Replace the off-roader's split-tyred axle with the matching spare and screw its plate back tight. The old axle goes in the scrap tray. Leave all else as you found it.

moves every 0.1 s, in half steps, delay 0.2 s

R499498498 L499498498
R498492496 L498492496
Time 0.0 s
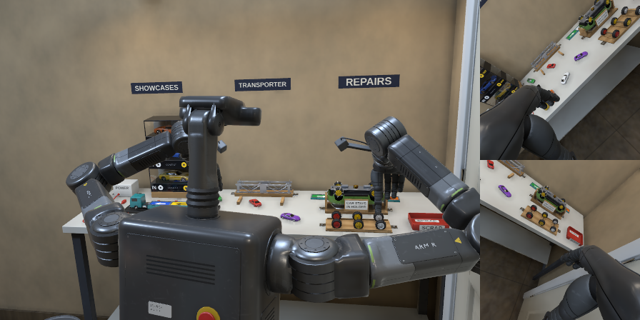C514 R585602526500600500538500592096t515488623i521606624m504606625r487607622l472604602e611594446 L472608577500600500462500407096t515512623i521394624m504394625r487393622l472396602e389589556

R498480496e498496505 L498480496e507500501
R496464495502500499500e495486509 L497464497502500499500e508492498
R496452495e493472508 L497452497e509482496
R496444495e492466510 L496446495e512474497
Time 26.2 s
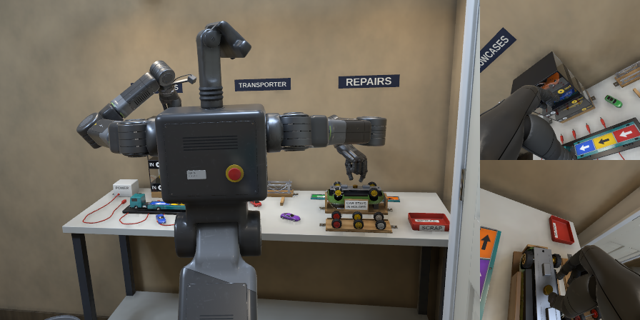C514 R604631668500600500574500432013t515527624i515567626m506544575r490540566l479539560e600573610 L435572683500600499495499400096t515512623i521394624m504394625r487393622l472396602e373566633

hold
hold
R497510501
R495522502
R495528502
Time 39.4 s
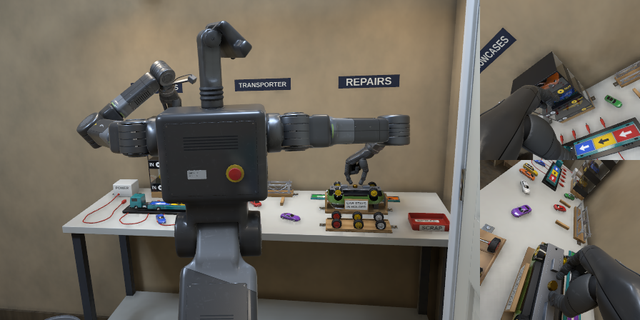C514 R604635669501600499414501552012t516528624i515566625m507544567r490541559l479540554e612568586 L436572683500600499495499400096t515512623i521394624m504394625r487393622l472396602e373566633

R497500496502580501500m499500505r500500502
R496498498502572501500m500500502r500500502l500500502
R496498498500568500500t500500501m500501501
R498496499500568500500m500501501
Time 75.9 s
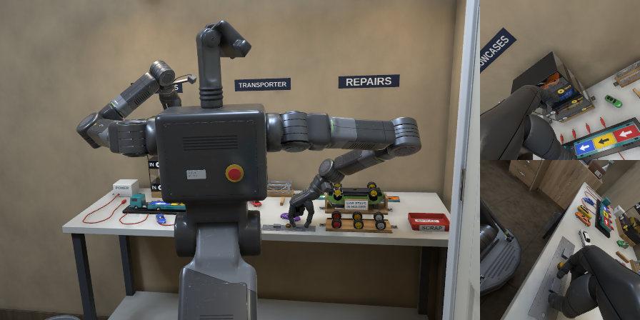C514 R546659628497600500402497518016t514526624i515570626m506544567r490542558l478541552e614571577 L435572683500600499495499400096t515512623i521394624m504394625r487393622l472396602e373566633

R501472498i500499500m500501504r500499505
R501454498m500500502r500499505l501499504
R501440498m500500502r500500502l500500502
R499448497r500500501l500500501
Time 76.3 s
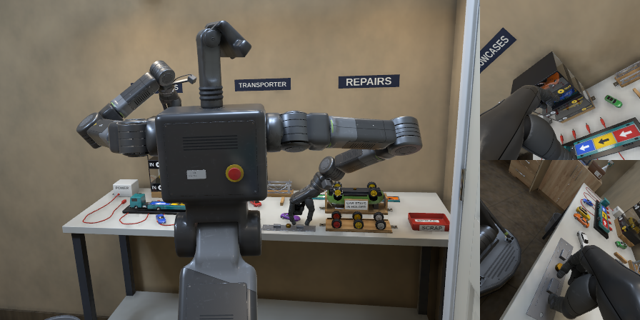C514 R546654628497600500402497518016t514525624i515569626m507543573r490540565l479539558e615570575 L435572683500600499495499400096t515512623i521394624m504394625r487393622l472396602e373566633

R498470499
hold
hold
hold
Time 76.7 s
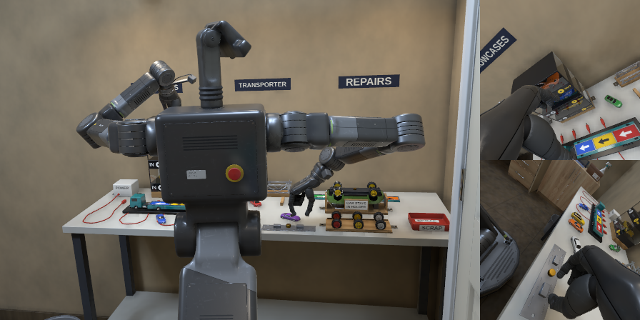C514 R546647628497600500402497518016t514525624i515569626m507543574r490540566l479539559e615568572 L435572683500600499495499400096t515512623i521394624m504394625r487393622l472396602e373566633

hold
hold
R497498501
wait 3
R500472500500514500500t500497500i500502500
R500444500500528500500t500491500i500508500
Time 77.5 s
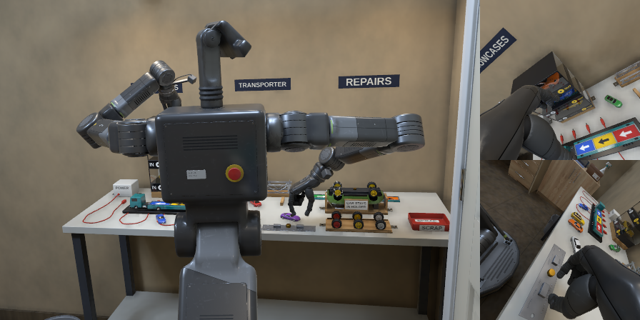C514 R546647628497600500402497518016t514525624i515569626m507543574r490540566l479539559e615568573 L435572683500600499495499400096t515512623i521394624m504394625r487393622l472396602e373566633

R500424500500536500500t501486500i500513500
R502424501498538499500t501484500i500516500
R510428511498538499500t500483500i500517500
R519438520498538499500t500482500i500517500
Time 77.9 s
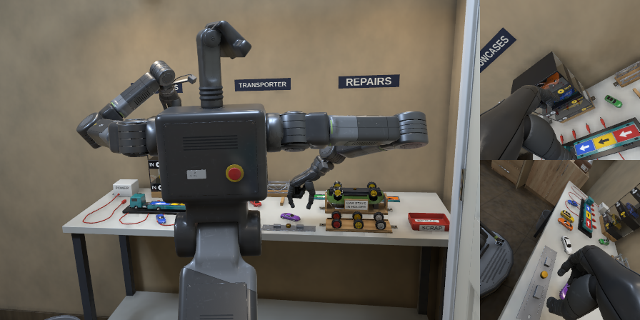C514 R546639629497600500406497533028t515517624i515577626m507543574r490540566l479539559e616564567 L435572683500600499495499400096t515512623i521394624m504394625r487393622l472396602e373566633

R523456526500540500500t500483499i500514499
R525476527500540500500t500487499i500511498
R528490533500540500500
R535496539498538499500
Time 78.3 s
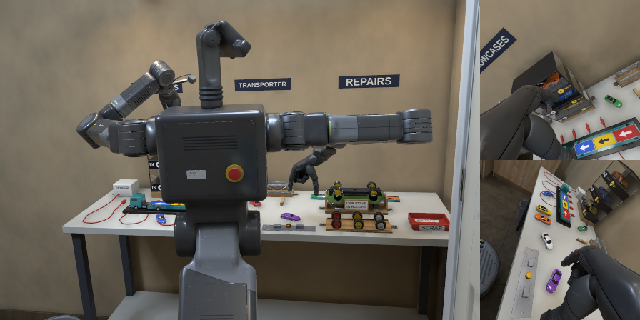C514 R549627632498600500417498556062t515495624i515600626m507543574r490540566l479539559e616561560 L435572683500600499495499400096t515512623i521394624m504394625r487393622l472396602e373566633

R543500545499538497500
R546500548501538498500
R545502550501540498500
R545502550500540500500
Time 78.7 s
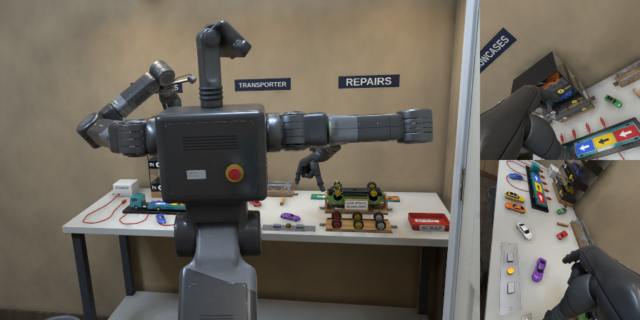C514 R556626639498600500435499576071t515488623i515605624m507543574r490540566l479539559e616560559 L435572683500600499495499400096t515512623i521394624m504394625r487393622l472396602e373566633

R547502551500540500500
R548502549501538498500
R546502548499538497500
R545502550499538497500
